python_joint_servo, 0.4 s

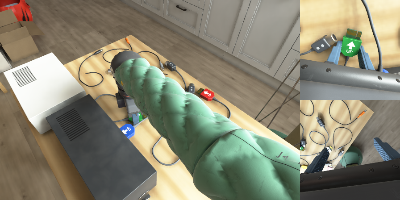R joints 100 38 -87 91 -83 98 -126, 847 -172 275, 0 0 -100, 0 -100 0, 110. L joints 95 43 -109 101 90 -74 -101, 790 205 13, 0 0 -100, -37 93 0, 39. Torso joints 639. Camera 693 594 556, 7 -65 -76, -100 -9 -2
right.servo_j([1.738, 0.667, -1.525, 1.592, -1.443, 1.713, -2.205])
right.gripper.move(0.110)
left.servo_j([1.661, 0.756, -1.899, 1.768, 1.572, -1.295, -1.764])
left.gripper.move(0.039)
torso.move(0.639)

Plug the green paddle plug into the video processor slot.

left.servo_j([1.675, 0.760, -1.886, 1.773, 1.586, -1.316, -1.757])
left.gripper.move(0.029)
